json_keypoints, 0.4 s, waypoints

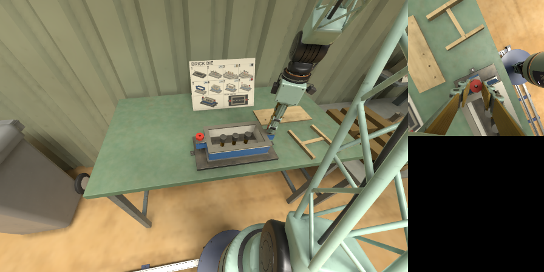R 506 -226 144, 0 0 -100, -82 57 0, 36. Base. Head -11 48. Camera 57 195 648, 66 -13 -74, -19 -98 0
{"arm": {"points": [506.2, -225.2, 263.9, 529.4, -241.4, 144.0, 483.1, -209.6, 143.8]}, "base": [0.0, 0.0, 0.000], "head": [-0.193, 0.837]}

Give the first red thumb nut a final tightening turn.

{"arm": {"points": [507.2, -225.3, 264.9, 522.6, -242.4, 144.9, 491.9, -209.0, 144.9]}, "base": [0.0, 0.2, 0.000]}
